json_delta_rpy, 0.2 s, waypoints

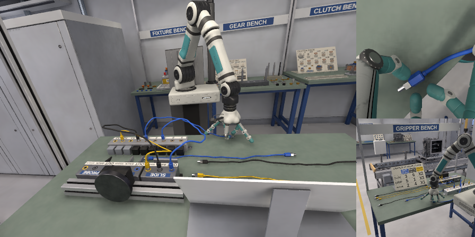R 397 231 16, -1 0 -100, -92 40 0, 33, tips 0 -24 133, 113 -37 129, 14 20 133, -14 20 133, -113 -37 129. Base. Camera 1152 87 473, -90 -14 -41, -10 99 -11

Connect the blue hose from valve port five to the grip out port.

{"arm": {"position": {"x": -1.3, "y": -1.2, "z": -14.0}, "rotation": {"roll": 0.0, "pitch": -0.1, "yaw": 0.2}, "thumb": {"thumb_x": 0.0, "thumb_y": -0.1, "thumb_z": 0.0}, "index": {"index_x": 0.0, "index_y": -0.1, "index_z": 0.5}, "middle": {"middle_x": -0.3, "middle_y": -0.4, "middle_z": 0.2}, "ring": {"ring_x": -0.7, "ring_y": -0.1, "ring_z": 0.4}, "little": {"little_x": -1.0, "little_y": 0.0, "little_z": -1.0}}, "base": {"forward": 0.0, "left": -0.1, "turn_left": 0.0}}
